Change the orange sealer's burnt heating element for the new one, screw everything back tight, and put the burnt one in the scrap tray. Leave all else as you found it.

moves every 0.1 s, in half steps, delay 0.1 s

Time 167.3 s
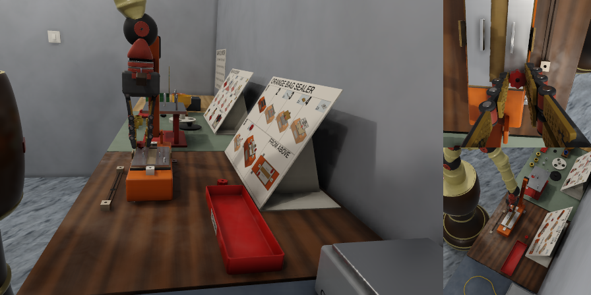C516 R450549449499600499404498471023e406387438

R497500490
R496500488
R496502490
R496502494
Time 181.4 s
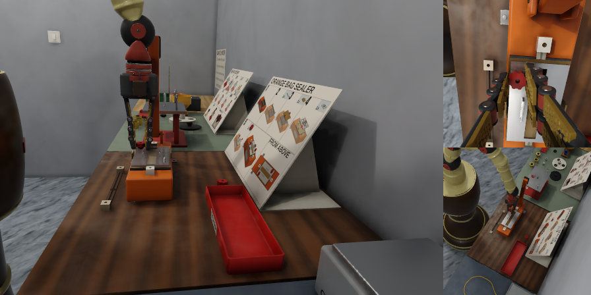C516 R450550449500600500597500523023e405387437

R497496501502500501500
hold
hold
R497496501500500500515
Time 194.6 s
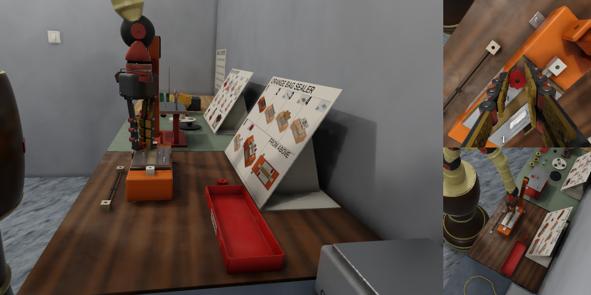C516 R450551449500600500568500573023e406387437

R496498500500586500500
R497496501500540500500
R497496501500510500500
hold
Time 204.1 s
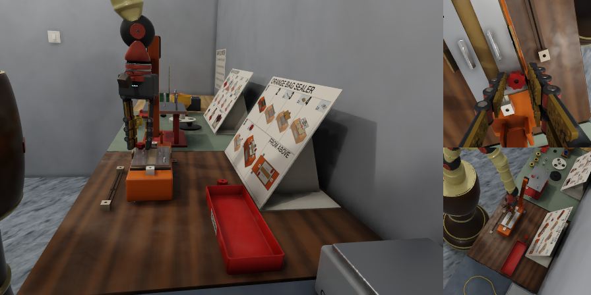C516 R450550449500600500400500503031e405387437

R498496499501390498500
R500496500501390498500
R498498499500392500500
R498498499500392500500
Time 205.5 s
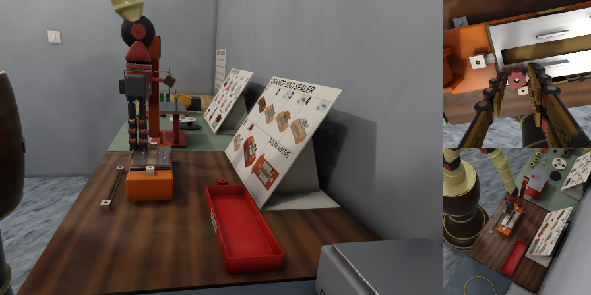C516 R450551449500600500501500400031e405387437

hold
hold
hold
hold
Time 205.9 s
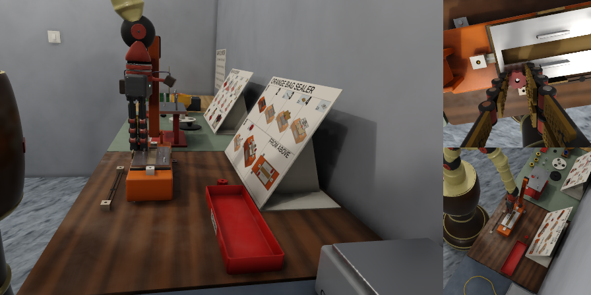C516 R450551449500600500501500400024e405387437

hold
R498496499500524500500
R498496499500568500500
R498496499500598500500
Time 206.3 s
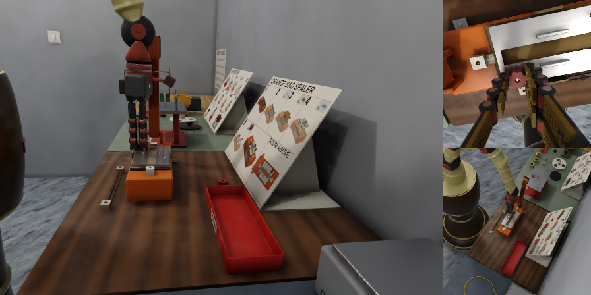C516 R450551449500600500487500401023e405387437

R499496497500608500500
R499496497500610500500
R497496497500610500500
R497496497500610500500
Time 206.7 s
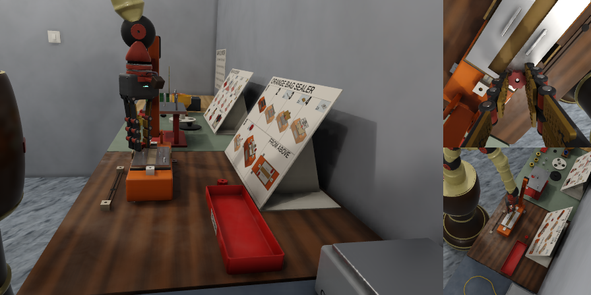C516 R450551449500600500426500433023e405387437

R497496497500610500500
R497496497500610500500
R496496499499610502500
R494496498499610502500
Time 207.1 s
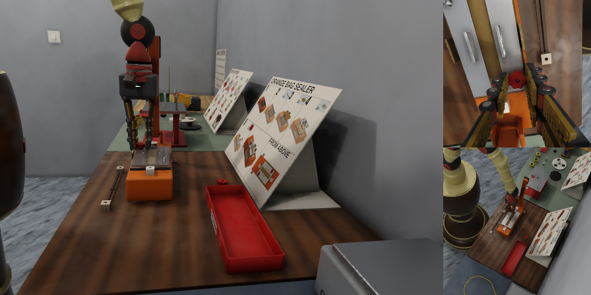C516 R450551449500600501402500519023e405387437

R494496498499610502500
R494496498499610502500
R494496498499610502500
R494496498499610502500
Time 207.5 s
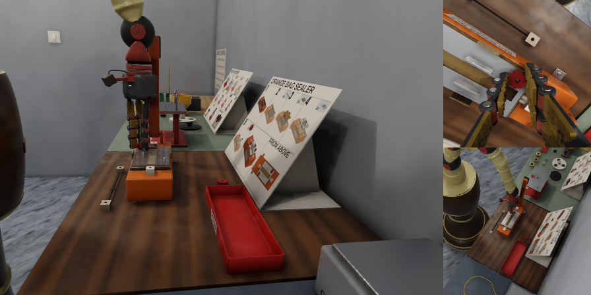C516 R450551449501600500439500579023e405387437

R494496500499610502500
R494496500500610500500
R496496500500610500500
R496496500502602501500
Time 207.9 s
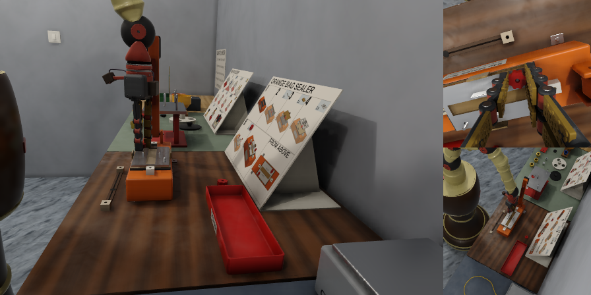C516 R450551449501600500517500599023e405387437

R496496500502586501500
R496496500500570500500
R496496500500558500500
R496496500500548500500
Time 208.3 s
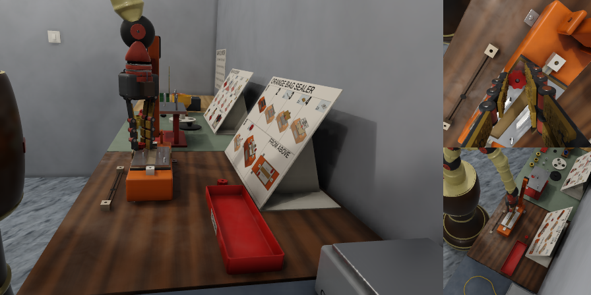C516 R450551449501600500577500563023e405387437

R497496501502538501500
R497496501502532501500
R497496501500530500500
R497496501500528500500
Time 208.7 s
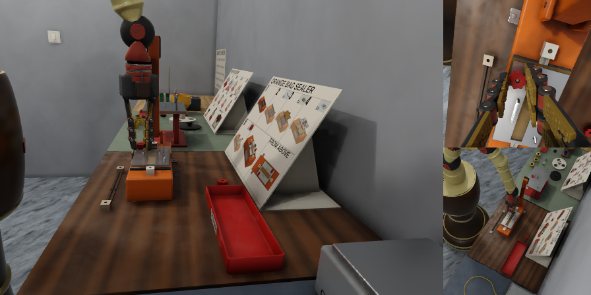C516 R450551449500600501592500539023e406387437

R497496501500528500500
R497496501500522500500
hold
hold
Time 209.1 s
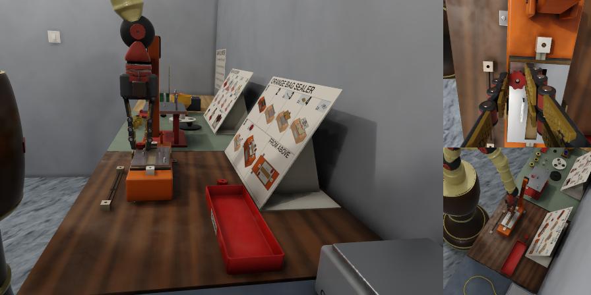C516 R450551449500600500597500523023e406387437

hold
R498496499500500500514
R498496499500500500509
hold
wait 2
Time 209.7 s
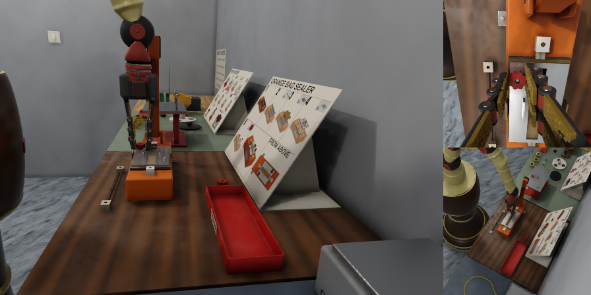C516 R450551449500600500597499522029e405387437

R498498499
R498498499500478500500
R498498499500440500500
R498498499500414500500
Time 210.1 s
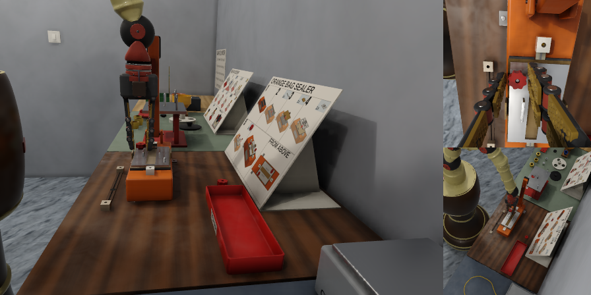C516 R450551449500600500594500534032e406387437

R498498499500406500500
R498498499500406500500
R496498499500406500500
R498498499500404500500
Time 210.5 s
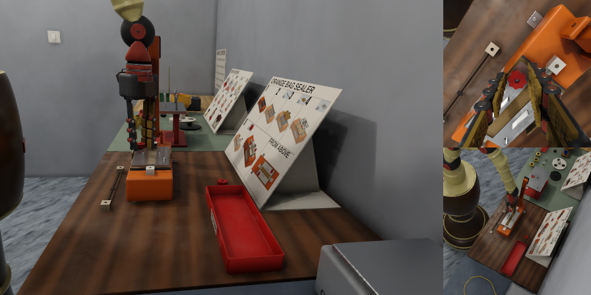C516 R450551449500600500550500587032e406387437

R498498499500404500500
R498498499500406500500
R496498499500406500500
R498498499500406500500
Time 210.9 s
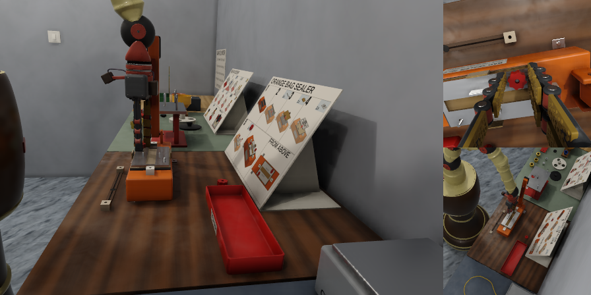C516 R450551449500600500490500599032e405387437

R500498500500404500500
R500498500502404501500
R500498500502406501500
R500498500501428498500
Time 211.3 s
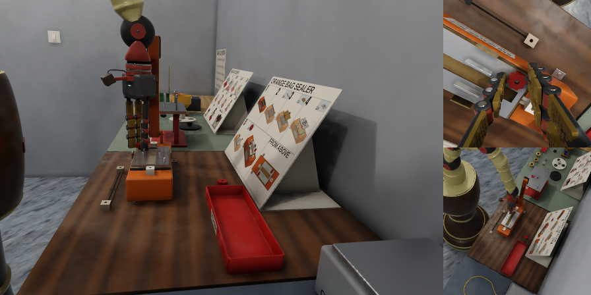C516 R450551449500600500427500568032e406387437

R498498499501464498478
R497498501500490500500
hold
R498498499
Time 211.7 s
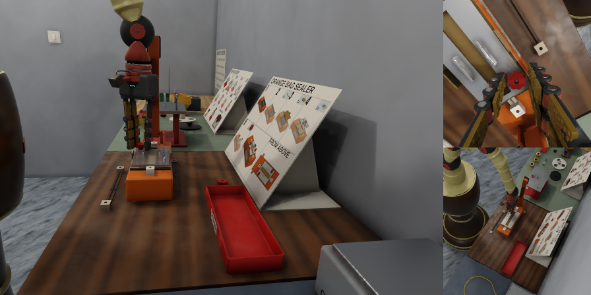C516 R450551449500600500408500540031e405387437

hold
hold
hold
hold
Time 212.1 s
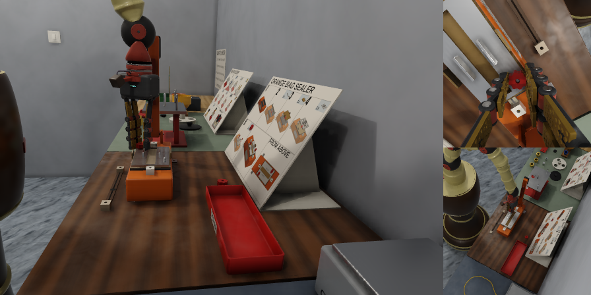C516 R450551449500600500408500540023e405387437

hold
hold
R496496500500514500500
R496496500500526500500
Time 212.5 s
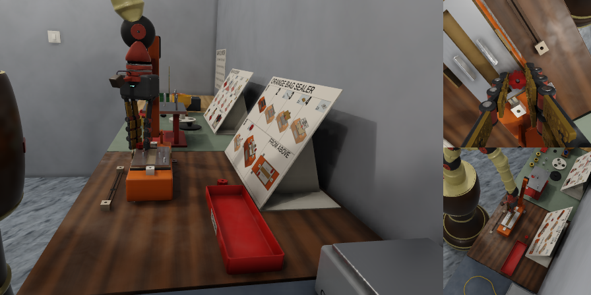C516 R450551449500600500409500541023e405387437

R496496500500532500500
R496496500500532500500
R498496499500498500500
hold
